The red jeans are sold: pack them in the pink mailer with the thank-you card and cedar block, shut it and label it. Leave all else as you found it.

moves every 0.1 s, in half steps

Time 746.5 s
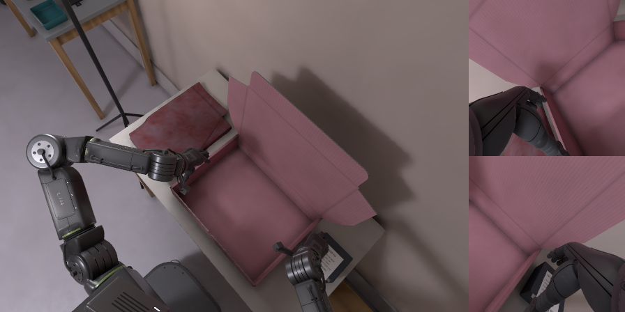C566 R568741282500600500571500571081t513490603i518589604m503590605r489590602l476588586e565692190 L484740341500600500429500429081t513510603i518411604m503410605r489410602l476412586e392697335

R499498498 L499498498
R499496498 L499496498
R499488498e501490502 L499486498e503488501
R499476498e501476502 L499474498e503476501
R499460498e501460502 L499460498e503460501
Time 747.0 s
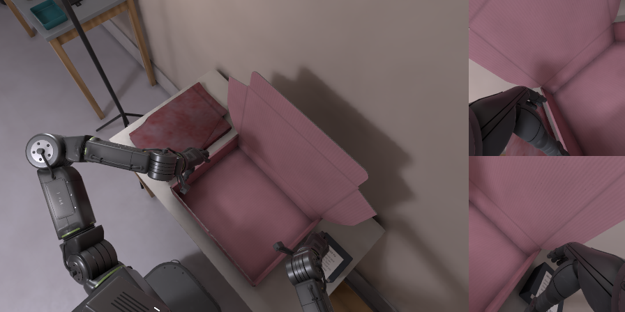C566 R568740282500600500571500571081t513490603i518589604m503590605r489590602l476588586e565690190 L484738341500600500429500429081t513510603i518411604m503410605r489410602l476412586e392696335

R499448498e501450502 L499450498e502450499
R499436498e498444501 L499438498e502444499
R499436498e498446501 L499436498e502444499
R499440498e500448500 L499438498e502446499
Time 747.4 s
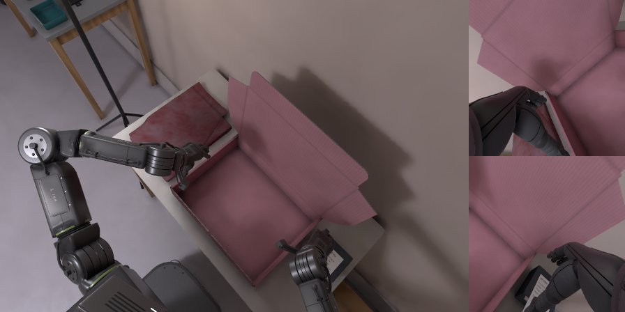C566 R568730282500600500571500571081t513490603i518589604m503590605r489590602l476588586e565682190 L484728342500600500429500429081t513510603i518411604m503410605r489410602l476412586e392687335

R499448498e501450502 L499448498e503448501
R499448498e501450502 L499448498e501448502
R499448498e501448502 L499448498e501448502
R498444496e501446502 L498444496e500446500
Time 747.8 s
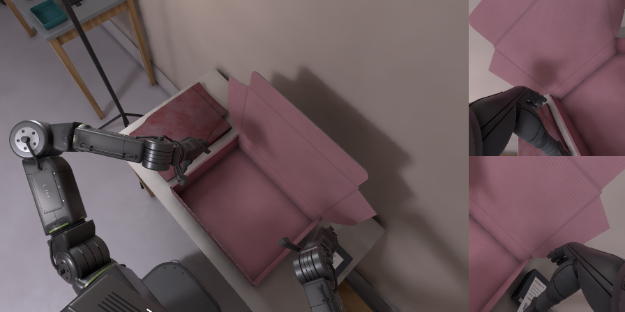C566 R568722282500600500571500571081t513490603i518589604m503590605r489590602l476588586e565673190 L484721342500600500429500429081t513510603i518411604m503410605r489410602l476412586e392678335

R498444496e501446502 L498444496e500444500
R498444496e501446502 L498444496e502444499
R499444498e501446502 L499444498e503446501
R499446498e501446502 L499446498e503446501
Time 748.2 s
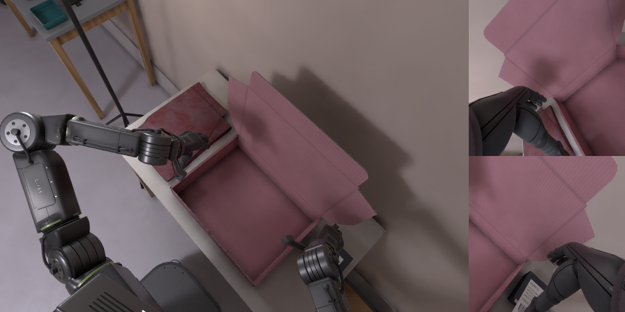C566 R568713282500600500571500571081t513490603i518589604m503590605r489590602l476588586e565664190 L484711341500600500429500429081t513510603i518411604m503410605r489410602l476412586e392669335

R499444498e501446502 L499444498e503446501
R499448498e501446502 L497448499e500446500
R499446498e501446502 L497446499e500446500
R499446498e501446502 L499446498e503446501
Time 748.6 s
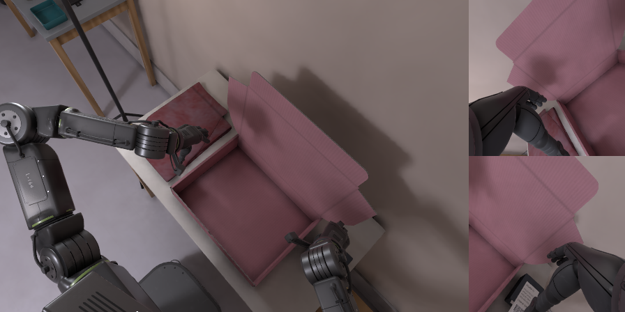C566 R568703282500600500571500571081t513490603i518589604m503590605r489590602l476588586e565655190 L484701341500600500429500429081t513510603i518411604m503410605r489410602l476412586e392660335

R499446498e501446502 L499446498e503446501
R499452498e501448502 L499452498e503446501
R499462498e502456504 L499462498e501454502
Re502472504 Le503470501
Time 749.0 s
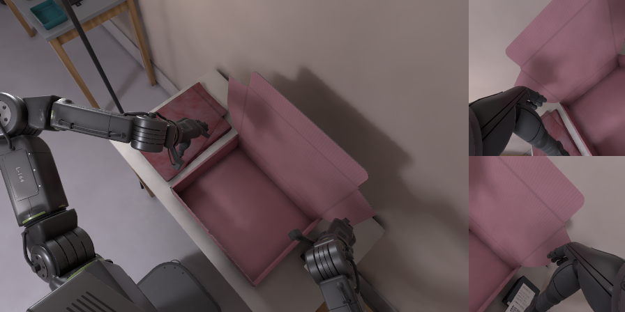C566 R569695282500600500571500571081t513490603i518589604m503590605r489590602l476588586e565646190 L484693342500600500429500429081t513510603i518411604m503410605r489410602l476412586e392651335

hold
R499496498 L499496498
hold
hold
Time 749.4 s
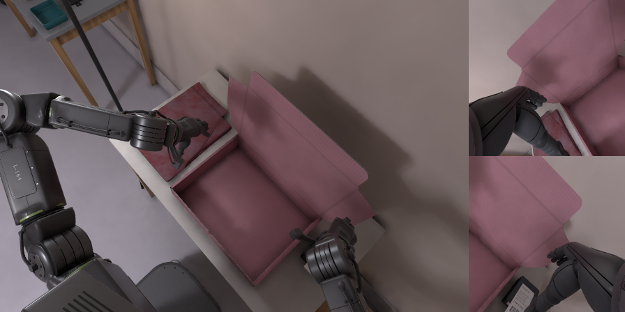C566 R569694282500600500571500571081t513490603i518589604m503590605r489590602l476588586e565644190 L484692342500600500429500429081t513510603i518411604m503410605r489410602l476412586e392649335

hold
hold
B500502500
B500508500
B500515500
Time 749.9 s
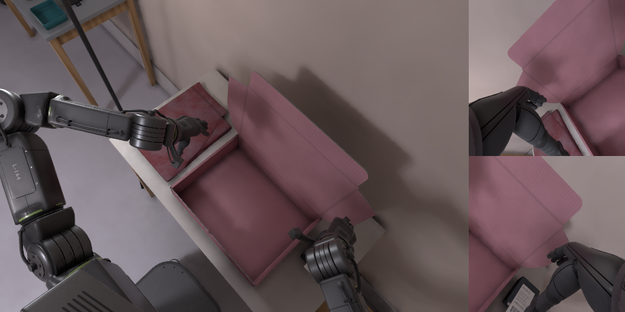C566 R568694283500600500571500571081t513490603i518589604m503590605r489590602l476588586e564644191 L484692342500600500429500429081t513510603i518411604m503410605r489410602l476412586e391649336

B500524500
B500531500
B500539500
B500545499
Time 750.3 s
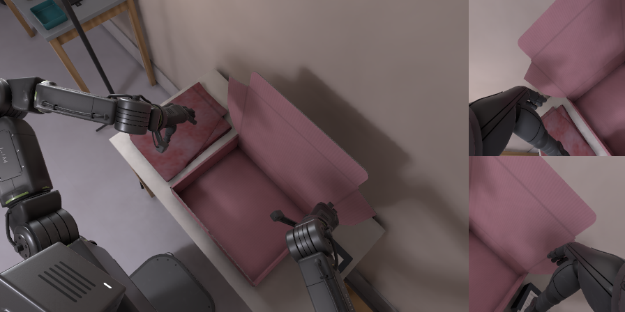C566 R558694293500600500571500571081t513490603i518589604m503590605r489590602l476588586e556644200 L473692352500600500429500429081t513510603i518411604m503410605r489410602l476412586e382650345

B500551499
B501556499
B501560500
B500564500
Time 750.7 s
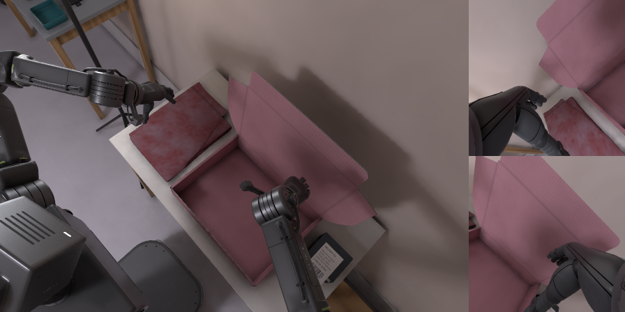C566 R541694310500600500571500570081t513490603i518589604m503590605r489590602l476588586e540644216 L457692369500600500429500430081t513510603i518411604m503410605r489410602l476412586e367649361

B500567500
B500569499
B500570499
B500570500
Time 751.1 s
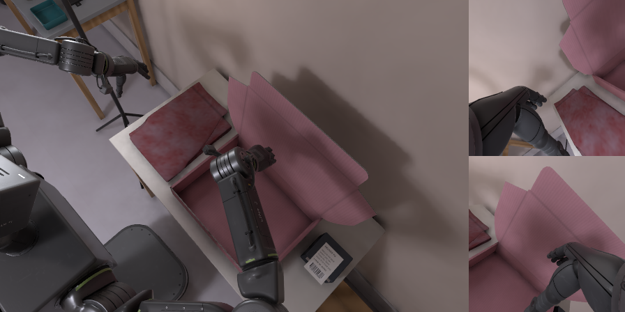C566 R521694330500600500571500570081t513490603i518589604m503590605r489590602l476588586e520644236 L436692390500600500429500430081t513510603i518411604m503410605r489410602l476412586e347649381

B501569500
B501566500
B500563499
B500560499
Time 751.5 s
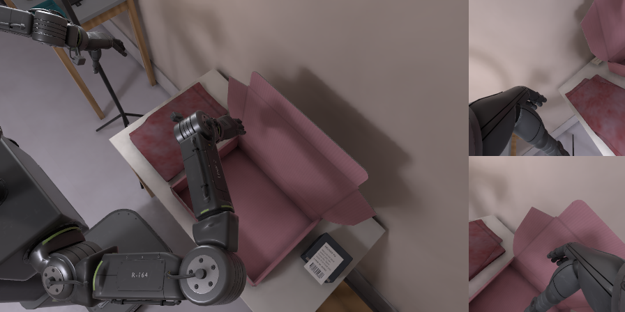C566 R504694348500600500571500570081t513490603i518589604m503590605r489590602l476588586e500644256 L419692408500600500429500430081t513510603i518411604m503410605r489410602l476412586e327649401

B500556499
B500550500
B500544500
R502500495 B500538500
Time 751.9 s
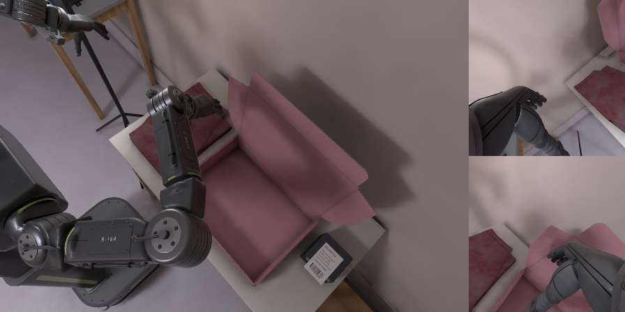C566 R488693363500600500571500570081t513490603i518589604m503590605r489590602l476588586e485644271 L404692423500600500429500430081t513510603i518411604m503410605r489410602l476412586e312649417

B500531500
B500523500
B500515500
hold
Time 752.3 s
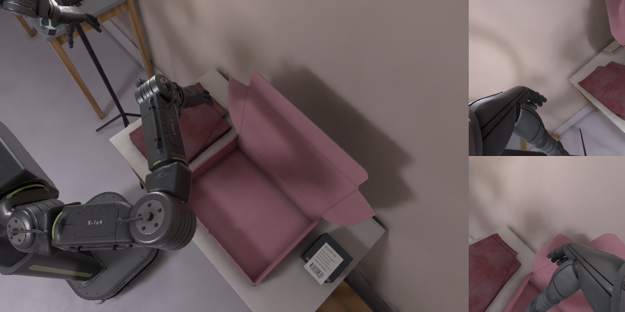C566 R481694371500600500571500570081t513490603i518589604m503590605r489590602l476588586e478644278 L397692430500600500429500430081t513510603i518411604m503410605r489410602l476412586e305649424

hold
hold
hold
hold
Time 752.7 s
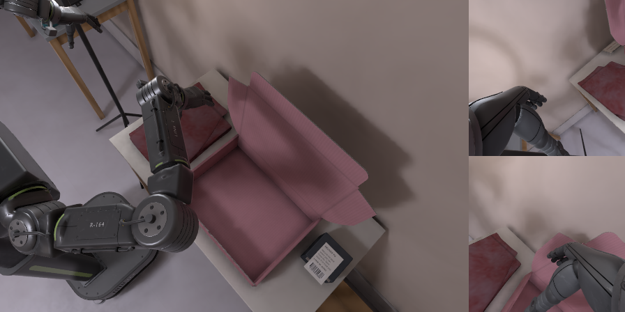C566 R482694370500600500571500570081t513490603i518589604m503590605r489590602l476588586e478644279 L398692430500600500429500430081t513510603i518411604m503410605r489410602l476412586e305649424

hold
hold
hold
hold
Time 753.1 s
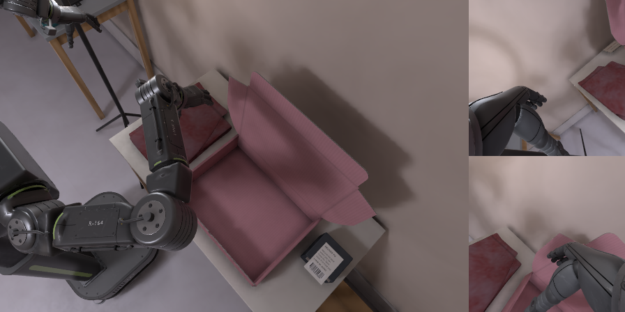C566 R481694370500600500571500570081t513490603i518589604m503590605r489590602l476588586e477644279 L397692430500600500429500430081t513510603i518411604m503410605r489410602l476412586e305649424

Lt501499500i500499500
Lt518492502i502491496m500494499r500498500
Lt540463497i505482490m500484496r498490496l498497498
Lt546436481i509471479m501469488r495479489l492492494
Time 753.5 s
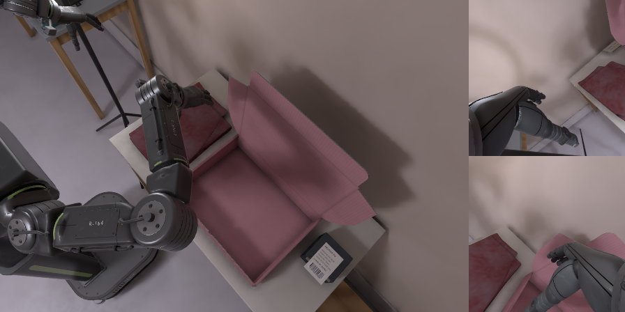C566 R481694370500600500571500570081t513490603i518589604m503590605r489590602l476588586e477644279 L397692430500600500429500430081t532500605i520404601m503404604r489407601l476412586e305649424

Lt528429469i509474477m501470484r493473482l488486488
Lt506449473m501475481r494480485l488487487
Lr496487487l490493491
Lt495489493r498494492l493497495
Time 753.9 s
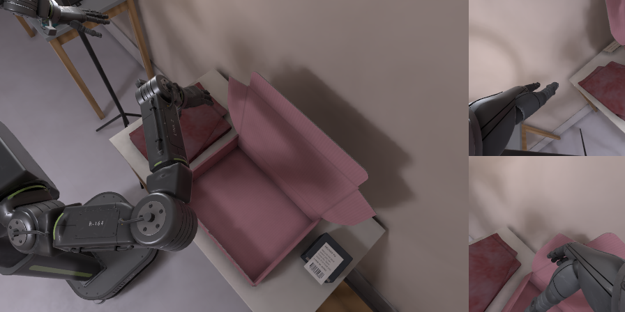C566 R481694370500600500571500570081t513490603i518589604m503590605r489590602l476588586e477644279 L397692430500600500429500430043t560431575i528380582m504369584r482379583l463399573e305649424

Ll496497495
hold
L503502496497500499500
L507508492493500499500
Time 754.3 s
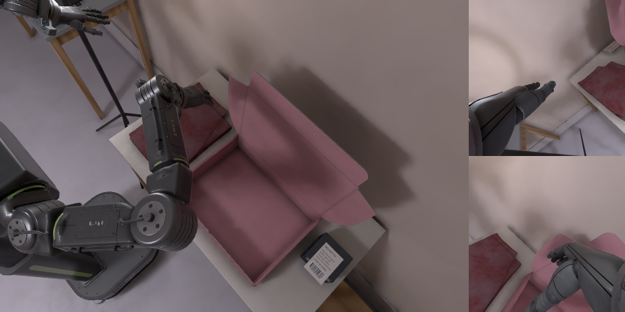C566 R481694370500600500571500570081t513490603i518589604m503590605r489590602l476588586e477644279 L397692430500600499429500430040t558426572i528380582m504369583r481376578l459396569e305649424

L513516487487500497500e514514511
L520526481480500496500e519522515
L529536477473500495500e523528520
L535542472467498492500e530534521
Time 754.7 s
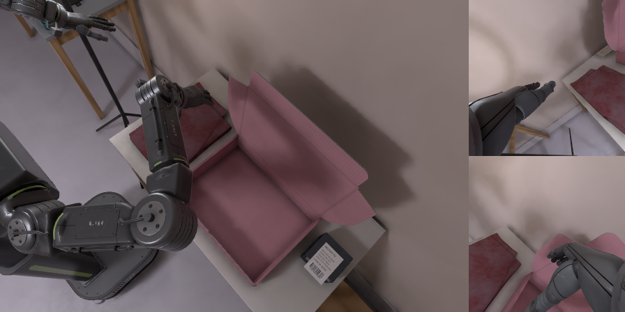C566 R481694370500600500571500570081t513490603i518589604m503590605r489590602l476588586e477644279 L401697427502599487429492430039t558426572i528380582m504369583r481376578l459396569e308652426

L540548464460496491500e531540523
L543554461453494490500e532554524
L546560457445492489500e532564524
L547562455441488489500e529578523
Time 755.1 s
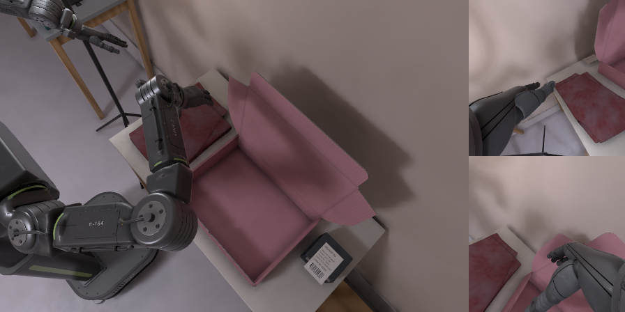C566 R481694370500600500571500570081t513490603i518589604m503590605r489590602l476588586e477644279 L409706420508592460430477432039t558426572i528380582m504369583r481376578l459396569e313660430

L545564455437484486500e527584518
L543564456434480488500e521590514
L539564461429476488500e516594505
L533562468428470491500e509598500
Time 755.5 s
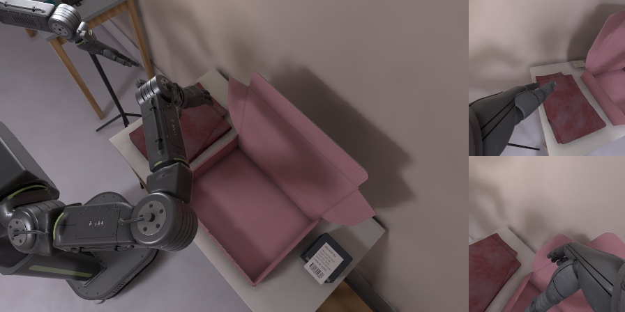C566 R481694370500600500571500570081t513490603i518589604m503590605r489590602l476588586e477644279 L416715412517573434435458437039t558426572i528380582m504369583r481376578l459396569e317674433

L527562478428466491500e501600493
L521562488432462493500e493598486
L513562496435460494500e483594479
L506562504438460497500e481584476
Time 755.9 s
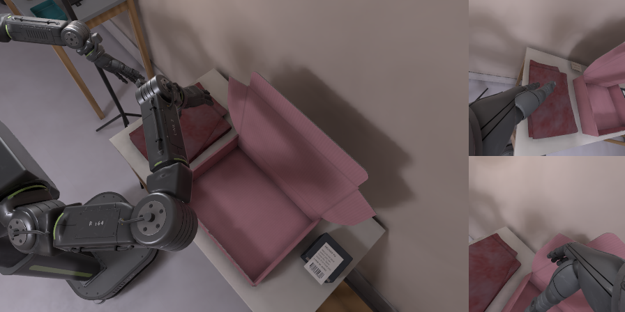C566 R481694370500600500571500570081t513490603i518589604m503590605r489590602l476588586e477644278 L421724409536541416445436446039t558426572i528380582m504369583r481376578l459396569e316691431

L501562511441460498500e477580471
L495560516446462500500e476570469
L489558519453464501500e476562469
L485552519462466503500e475550472
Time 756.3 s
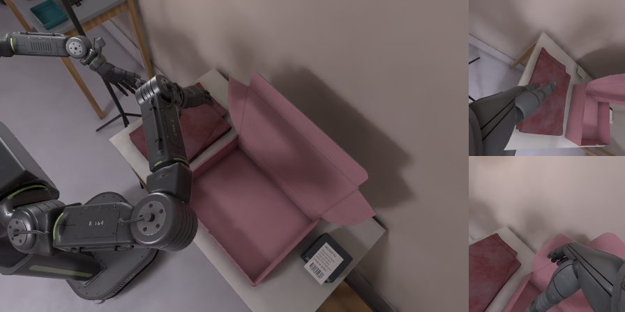C566 R481694370500600500571500570081t513490603i518589604m503590605r489590602l476588586e477644279 L422733412555513417455421458039t558426572i528380582m504369583r481376578l459396569e312703426

L484546517470472503500e477538476
L485536514477478503500e483530479
L489524510483484502500e488520486
L494514505
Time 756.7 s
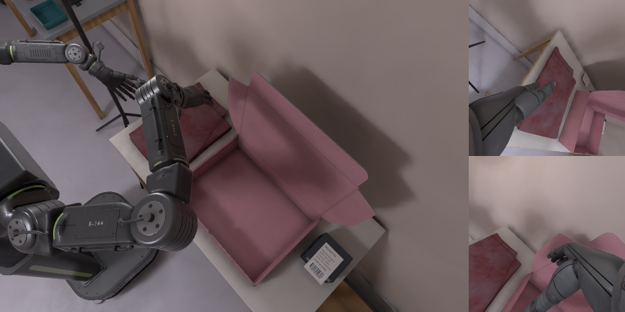C566 R481694370500600500571500570081t513490603i518589604m503590605r489590602l476588586e477644279 L420740415566501425462414465039t558426572i528380582m504369583r481376578l459396569e309708422

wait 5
L498498496
hold
L498498496
hold
hold
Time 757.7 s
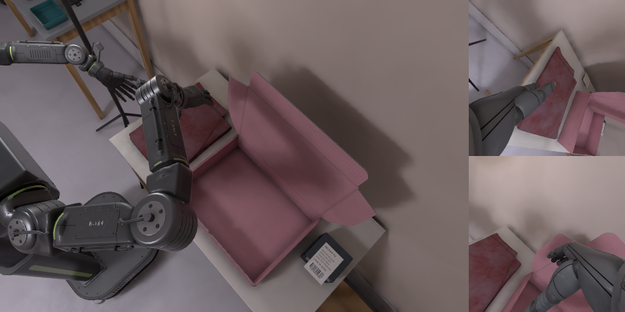C566 R481694370500600500571500570081t513490603i518589604m503590605r489590602l476588586e477644279 L420741415567500426463413466039t558426572i528380582m504369583r481376578l459396569e308709422

R495522507500484500500m500499500
R489544519500468500500t500501500m500499500r500499500l500499500
R486562525500456500500t500506502i500497501m500499500
R485566528500454500500t500501500i500499500m500499500r500499500l500499500 L499498498
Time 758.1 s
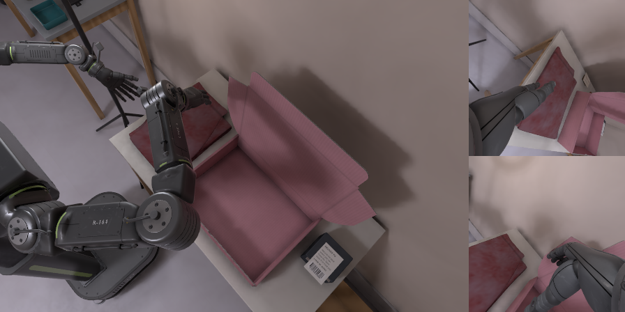C566 R480701374500600499558501582081t513493604i518588605m503589605r489589602l476587586e479647280 L419741415567500426463413466039t558426572i528380582m504369583r481376578l459396569e308709422

R485566528502454499500i500499500r500499500l500498501
R483566529502452499500t500499500m500499500r500499500e511532522
R485566528502452499500m500499500
R485568528501452502500i500499500m500498500r500499500l500499501
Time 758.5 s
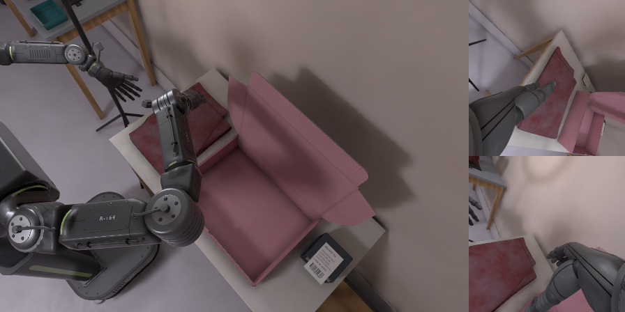C566 R477712379501600499533500594081t512492604i518587604m503588605r490588602l476585587e481653283 L419741415567500426463413466039t558426572i528380582m504369583r481376578l459396569e308709422

R485568528501454502500i500499501
R486568529503454501500t500501500i500499501r500499500
R486566529502454499500r500499500l500501500
R485566528502452499500t500501500i500498500m500499500r500499500
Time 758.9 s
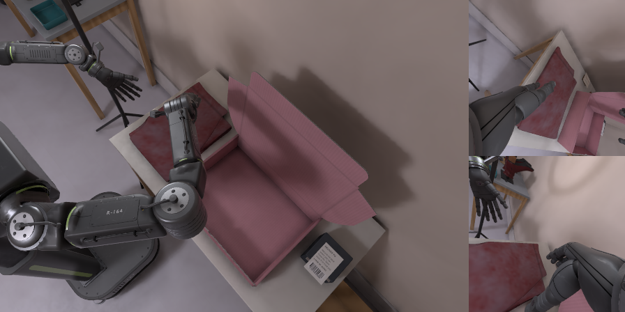C566 R475724384500600500506500600081t513493604i518586605m503586605r490587602l476585587e482660288 L419741415567500426463413466039t558426572i528380582m504369583r481376578l459396569e308709422

R485566528502452499500r500499500
R485566528502452499500t500501500m500498500r500499500l500499500
R485566528500454500500m500499500r500499500e499556547
R485568528500454500500t500501500m500499500r500499500e496562546
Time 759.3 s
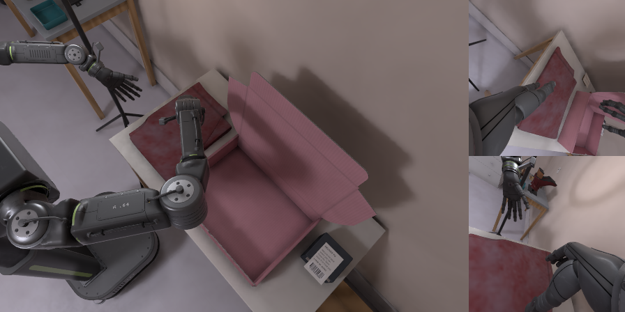C566 R472735389500600499479501598077t513494604i517582606m503585605r490585602l477582589e483669295 L419740415567500426463413466039t558426572i528380582m504369583r481376578l459396569e308709422

R483568529502452499500i500502499m500499500r500499500e493564548
R483568529502452499500t500501500i500503499r500498500l500502499
R485566528502452499500t500504501i500505499
R485566528502452499500t500509501i500502499m500498500l500501499
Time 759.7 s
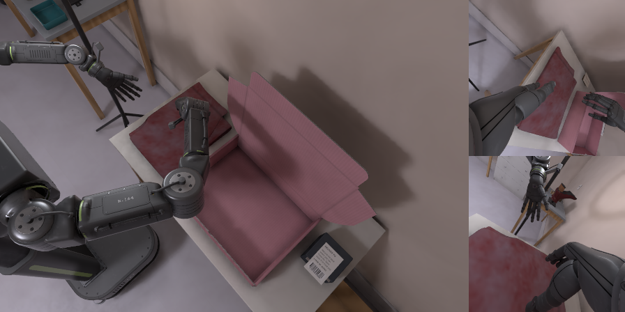C566 R470746394500600500456500590075t513495604i517582607m503584605r490584602l477582589e481680303 L419741415567500426463413466039t558426572i528380582m504369583r481376578l459396569e308709422

R485566528502452499500t500501500i500501499m500499500
R484564526502456499500t500504500i500502499m500498500
R488544517500468500500t500496499i500502498m500499500l499502499
R493524508i500503498
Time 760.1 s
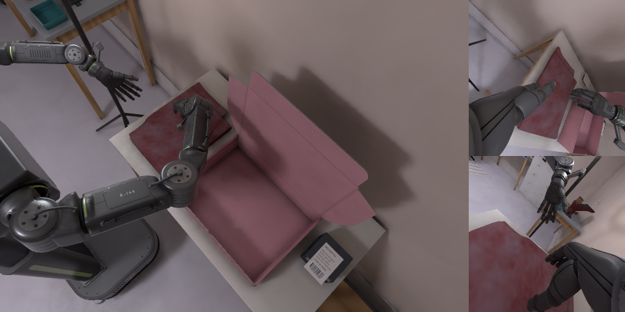C566 R468757399500600500433500575069t513499605i517580607m503582605r490584602l477580590e477691312 L419741415567500426463413466039t558426572i528380582m504369583r481376578l459396569e308709422

Rt500496500
Rm500501500
hold
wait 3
R501496497
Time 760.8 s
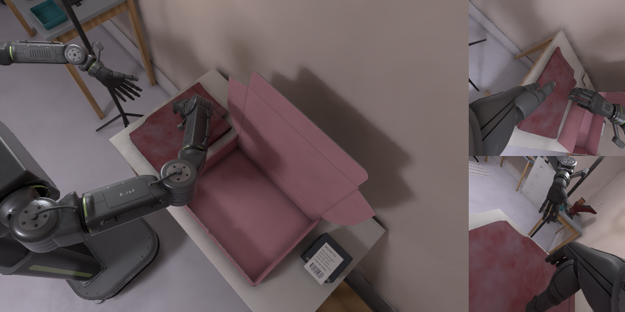C566 R468757399500600500432500574073t513496605i517579607m503583605r490584602l477581589e476692313 L419741415567500426463413466039t558426572i528380582m504369583r481376578l459396569e308709422

hold
R500496496
hold
hold
